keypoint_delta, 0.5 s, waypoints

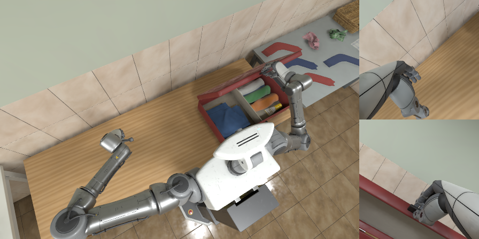R 541 957 748, -35 83 43, -40 -55 73, 2, tips 17 39 134, 25 57 135, 7 58 135, -12 59 131. L -313 1049 312, 8 98 -19, 36 -21 -91, 74, tips 11 -6 134, 24 -96 135, 7 -96 135, -11 -96 131. Base. Camera 1459, 1 92 40, 100 -1 0

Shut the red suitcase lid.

R522526458491487518495490510t506535483i496481491m500490495r501496498 L500500499498501505501499497t500500500i500500500m501500500r500500500 B500500500
